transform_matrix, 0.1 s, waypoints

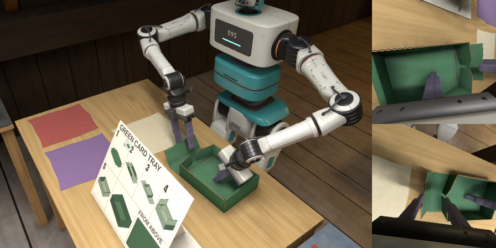R 427 61 75, -1 24 -97, -6 97 24, 70. L 418 247 16, 3 -50 -86, 4 -86 50, 0. Base. Camera 1053 871 920, -50 -64 -59, -79 62 0
right matrix: -0.998 -0.055 -0.010 0.427 -0.056 0.969 0.240 0.061 -0.004 0.240 -0.971 0.075; gripper: 0.070
left matrix: 0.999 0.044 0.028 0.418 0.052 -0.862 -0.504 0.247 0.002 0.505 -0.863 0.016; gripper: 0.000
base: 0.000 0.000 0.000

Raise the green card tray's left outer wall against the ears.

right matrix: -0.999 -0.052 -0.013 0.429 -0.053 0.971 0.235 0.038 0.000 0.235 -0.972 0.067
left matrix: 0.999 0.046 0.023 0.417 0.051 -0.867 -0.497 0.247 -0.003 0.497 -0.868 0.003
base: 0.000 0.000 -0.001
